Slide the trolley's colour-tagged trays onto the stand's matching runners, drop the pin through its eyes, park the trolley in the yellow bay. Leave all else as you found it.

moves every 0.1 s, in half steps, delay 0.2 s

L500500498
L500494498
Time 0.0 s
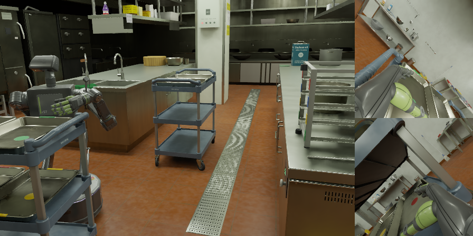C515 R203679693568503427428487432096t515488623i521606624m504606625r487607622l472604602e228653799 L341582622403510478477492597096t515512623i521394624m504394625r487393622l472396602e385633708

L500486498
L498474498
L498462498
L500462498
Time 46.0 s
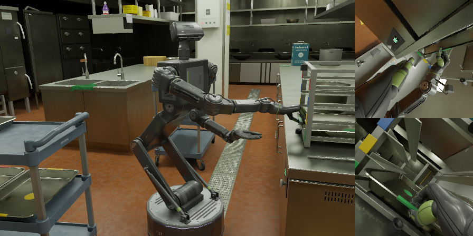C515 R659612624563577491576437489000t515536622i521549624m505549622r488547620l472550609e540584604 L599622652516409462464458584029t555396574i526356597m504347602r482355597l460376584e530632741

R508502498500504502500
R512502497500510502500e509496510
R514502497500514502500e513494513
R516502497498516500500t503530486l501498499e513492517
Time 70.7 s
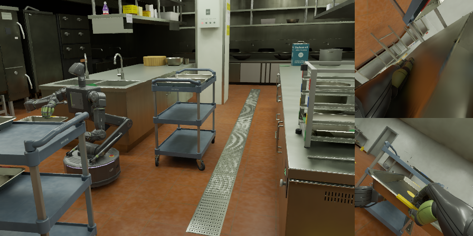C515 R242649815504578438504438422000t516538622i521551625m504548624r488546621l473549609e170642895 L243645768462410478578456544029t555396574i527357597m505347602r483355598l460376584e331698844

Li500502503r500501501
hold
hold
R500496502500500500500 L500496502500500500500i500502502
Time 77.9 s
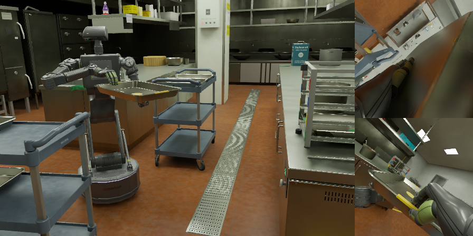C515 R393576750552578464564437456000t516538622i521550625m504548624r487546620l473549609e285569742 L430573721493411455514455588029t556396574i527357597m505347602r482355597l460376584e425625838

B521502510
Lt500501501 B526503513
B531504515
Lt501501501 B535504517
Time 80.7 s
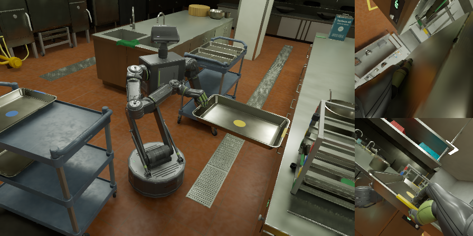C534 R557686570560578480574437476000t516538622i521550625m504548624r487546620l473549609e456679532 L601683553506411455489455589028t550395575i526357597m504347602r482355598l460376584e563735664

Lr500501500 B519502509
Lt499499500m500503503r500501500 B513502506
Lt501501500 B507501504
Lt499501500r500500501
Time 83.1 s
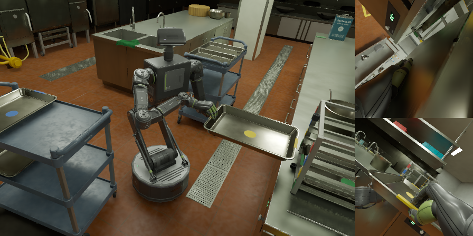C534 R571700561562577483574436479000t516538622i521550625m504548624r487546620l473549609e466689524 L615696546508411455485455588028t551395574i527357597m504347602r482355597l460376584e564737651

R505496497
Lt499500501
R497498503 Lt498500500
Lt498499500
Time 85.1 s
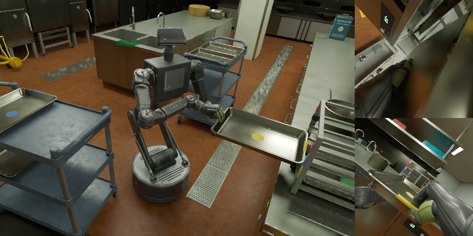C534 R581700555562577483574436479000t516538622i521550625m505548624r488546621l473549609e470688524 L625697540507410456485455588028t551395574i527356597m504346602r483354597l460376584e569733643

Li500503503r500501501
Li500504504m500504504r500501500
Lr500501501
R500500500 L500492498
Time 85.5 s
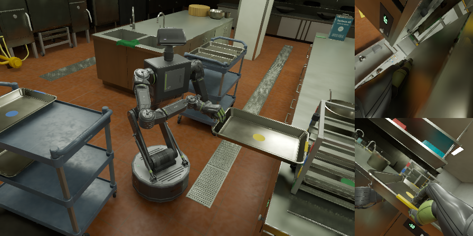C534 R582700554562577483574436479000t516538622i521550625m505548624r488546621l473549609e471688524 L627696539507410456484455588029t551395574i527356596m504346601r483354597l460376584e570733642

R506500499 L505492497m500504504
R513500495e513490501 L513490493
R526500487e519488501 L526490487m501504505
R537500482e526490504 L536490480495500497500
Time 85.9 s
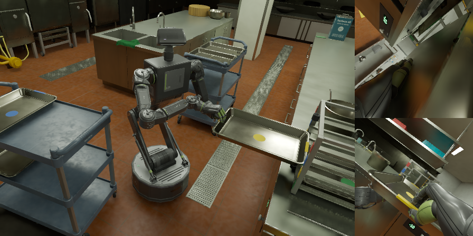C534 R583700554562577482574436479000t516538622i521550625m505548624r488546621l473549609e471688525 L627697539508410456485455588028t551395574i527357597m504347602r483355597l460376584e570732642

R544500479 L542494477
R542502477 L536498480
R532504481 L518508489t500500499
R527504485 L496516501t500500499
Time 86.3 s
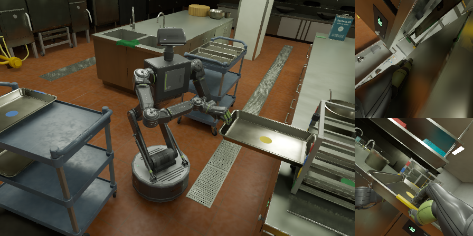C534 R592701549562577483574436479000t516538622i521550625m505548623r488546621l473549609e476686525 L636697534507410457484456589028t551395574i527357597m505347602r483355597l460376584e575728635

R529504484498502500500 L473524515t502500500m498504504
R538502480 L454530528i499503503
R554498470500502500500e540486512 L436528541t503501501i500499499m498500500e453542549
R567496462500504500500i497472482m501485489r501496498e552480518 L422524551t502501500i500497497m500497497e442546564
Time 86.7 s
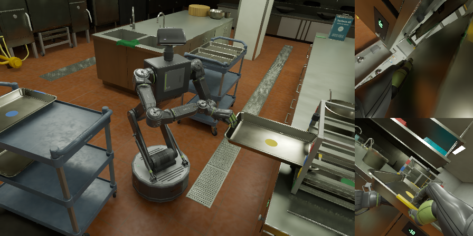C534 R599703545562577482574436479000t516537622i521550625m505547623r488546621l473549609e481686527 L634701536506410458484457589025t553395574i527360600m505350606r483355597l460376584e575727633

R572496459500506502500e560480524 L415518557m500496496e435542568
R571498461500506502500e561482530 L414514559498500500500e430534565
R565496463498506500500e557482531 L414514559
R554498468 L411514558
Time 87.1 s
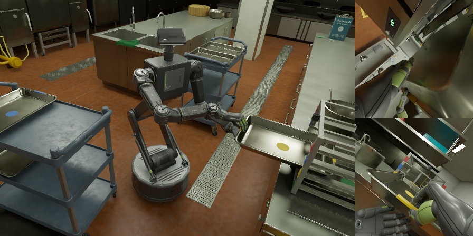C534 R612703538561577481573436477000t516537622i521550625m504548623r488546621l473549609e491684531 L620706545507410458484457589028t555396574i527357598m504348603r483355597l460376584e562736646

R536498479 L411514558
R517498487500502502500 L411512558
L413512557498502499500
L415512555e437492561
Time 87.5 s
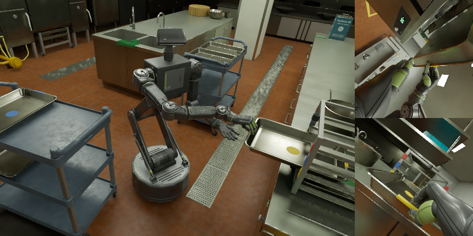C534 R625703531561576479572436475000t516537622i521549624m504547623r488546621l473549609e502681537 L598710559507410458484457589029t555396574i527357597m504347602r483355597l460376584e545741661

L419514554498500499500e443486562
R498498500 L427512547e452484555
L447506534e464488538
L468502520e476492520
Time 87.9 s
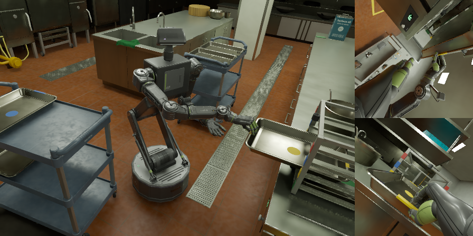C534 R625703531561577479572436475000t516537622i521550624m504548623r488546621l473549609e503680538 L580713571507409459484458589029t555396574i527357597m504347602r483355597l460376584e530740675

L485500508
hold
hold
L499498502
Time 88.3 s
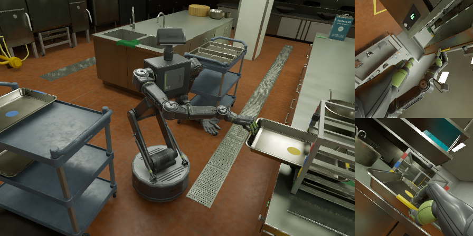C534 R625703531561577479572436475000t516537622i521550624m504548623r488546621l473549609e503680538 L574714575506409459484458590029t555396574i527357597m504347602r483355597l460376584e525738680

B501501500
B507503500
Ri497473483r501495497 B517508500
B529513500
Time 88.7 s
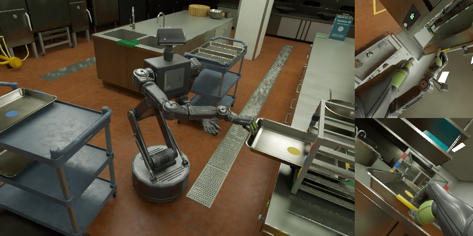C534 R626703531561576479572436475000t516537622i521549624m504547623r488546621l473549609e503680538 L574714575506409459484459590029t555396574i527357597m504347602r483355597l460376584e525738680

R509502496500502502500 L509504494500500502500 B539517500
L509504494 B546520500
B552523501
B556525501
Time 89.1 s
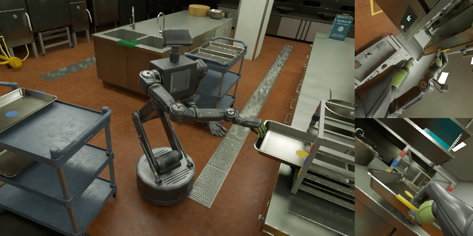C534 R638703524561576479572435475000t516537622i521549624m504547623r487546621l473549609e514681532 L588714568507409459485459590029t555396574i527357597m504347602r483355597l460376584e536738674

B557526500
B556525500
B553524500
B549522500
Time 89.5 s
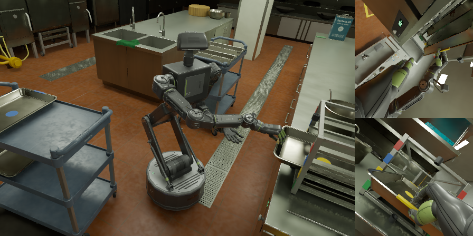C534 R662703511561576479572435475000t516537622i521549624m504547623r488546621l473549609e538681520 L611714555507409459484458590029t555396574i527357597m504347602r483355597l460376584e559738661

B542518500
B533514501
B523510501
B512506500
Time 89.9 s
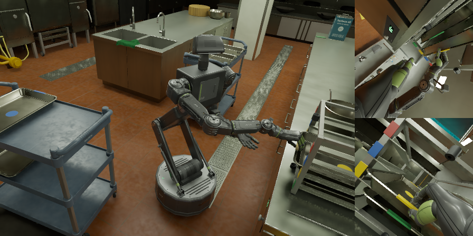C534 R682703500561577479572436475000t516537622i521549624m504547623r488546621l473549609e559680508 L631714544507409459484459590029t555396574i527357597m504347602r483355597l460376584e580738650

hold
hold
L502500501
hold
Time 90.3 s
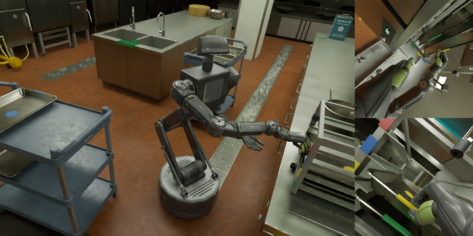C534 R687703497561576478572436475000t516537622i521550624m504547623r488546621l473549609e565680504 L635714542507409459484459590029t555396574i527357597m504347602r483355597l460376584e586738647

hold
hold
hold
hold
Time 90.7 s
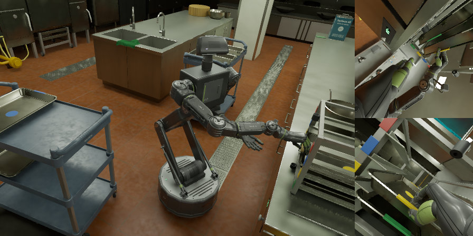C534 R686703498561576479572435475000t516537622i521549624m504547623r488546621l473549609e565681505 L635714542507409459484459590029t555396574i527357597m504347602r483355597l460376584e586738647

R506500499500498502500
R509502496500490502500
R511502493500486502500
R512502491500484502500
R514500490500488502500
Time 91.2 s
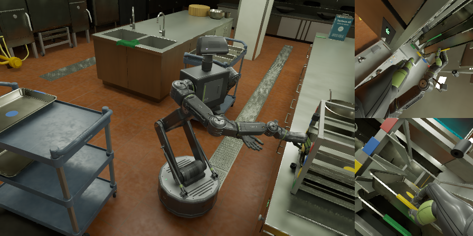C534 R687703498561576481573436477000t516537622i521550625m504547623r488545620l473549609e565680505 L635714542507409459484459590029t555396574i527357597m504347602r483355597l460376584e586738647

R515500492500494502500
R515500494
R515500492
R504502499
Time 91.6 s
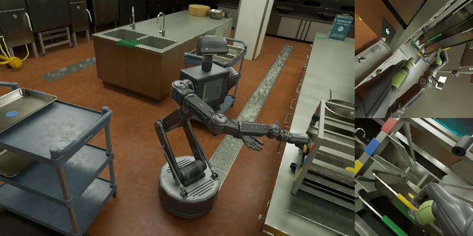C534 R689703496563577486575436483000t517537623i521550625m504546622r488543619l473549609e566676505 L635714542507409459484459590029t555396574i527357597m504347602r483355597l460376584e586738647

R499502494t498534482i497472482m501487491
hold
hold
hold
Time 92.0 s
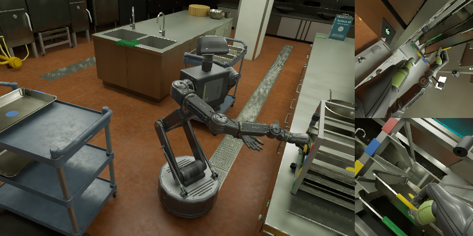C534 R690703497563577486575436483000t517537623i521550624m504546622r488543619l473549609e567676505 L636714542507409459484459590029t555396574i527357597m504347602r483355597l460376584e586738647

hold
Rt499532485i497473484m501488492r500499500
R503502497500498500500t498516494i499486493m500494496
R504502499t500499500i500501500m500501500r500500499
Rt500498500i501502500m500502500r500502500l500503500
R504502499t500496500i503504500m501504500r499505501l500505500
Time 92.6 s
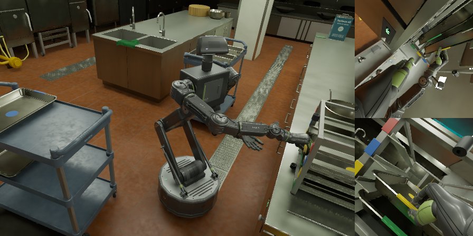C534 R689703496563576486574435484000t517536623i520550625m504546623r488543620l473549609e567676505 L635714542507409459484459590029t555396574i527357597m504347602r483355597l460376584e586738647

Rt499489500i502517501m500517501r499519502l499516501
R502502501t498487501i501518500m501518502r499516501l498517500
R500502502t498492501i500512500m501514502r500517501l500511500
R499500502t499500501m500506501l501507499
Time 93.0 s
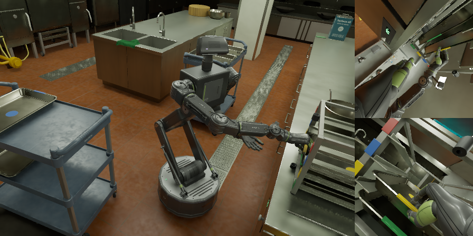C534 R690703496563576486575435484008t517531623i521556625m504552623r487550621l472555610e567676505 L635714542507409459484459590029t555396574i527357597m504347602r483355597l460376584e586738647

R491490504r501506501l501504499
R481480505m500501501
R459476508
R438482516m500501500
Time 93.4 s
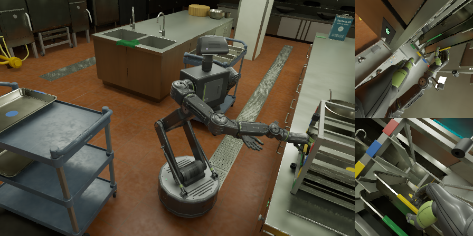C534 R688702497563576486575436484027t515525624i521568625m504566625r487566622l473568609e565676504 L635714542507409459484459590029t555396574i527357597m504347602r483355597l460376584e586738647

R422502518
R414522520
R411530523e414536470
R417528521e417528476
